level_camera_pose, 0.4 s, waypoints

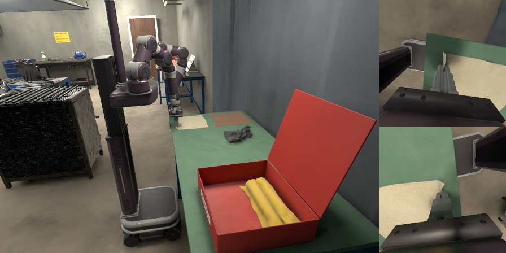R -123 612 1441, -1 100 0, -99 -1 -12, 3. L -142 611 1611, -1 100 0, 99 1 13, 3. Base. Camera 631, -2 40 92, 100 4 0
R469653610499600500401499488003 L464653653499600500599501513003 B500500500

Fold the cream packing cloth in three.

R472647610500600500401499488001 L467647653499600500599501513000
